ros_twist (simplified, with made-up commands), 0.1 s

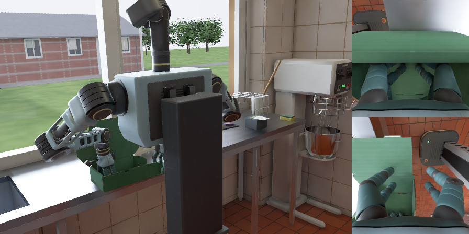R 345 -196 954, 1 17 -99, -100 6 0, 63, tips 19 -39 131, 19 40 131, -19 40 131, -19 -40 131. L 428 55 944, 1 -8 -100, 100 -6 1, 8, tips 19 13 128, 19 -11 127, -19 -17 130, -19 18 131. Base. Camera -813 630 1553, 76 -61 -24, -63 -78 -4

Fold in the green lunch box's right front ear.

right_twist: {linear: {x: 0.115, y: 0.004, z: 0.002}, angular: {x: 0.00, y: 0.00, z: 0.00}}
right_gripper: {position: 0.063}
right_thumb: {thumb_x: 0.000, thumb_y: 0.000, thumb_z: 0.000}
right_index: {index_x: 0.000, index_y: 0.000, index_z: 0.000}
right_middle: {middle_x: 0.000, middle_y: 0.000, middle_z: 0.000}
right_ring: {ring_x: 0.000, ring_y: 0.000, ring_z: 0.000}
left_twist: {linear: {x: 0.000, y: 0.000, z: 0.000}, angular: {x: 0.00, y: 0.00, z: 0.00}}
left_gripper: {position: 0.021}
left_thumb: {thumb_x: 0.000, thumb_y: 0.000, thumb_z: 0.000}
left_index: {index_x: 0.000, index_y: 0.000, index_z: 0.000}
left_middle: {middle_x: 0.000, middle_y: 0.000, middle_z: 0.000}
left_ring: {ring_x: 0.000, ring_y: 0.000, ring_z: 0.000}
cmd_vel: {linear: {x: 0.000, y: 0.000}, angular: {z: 0.00}}
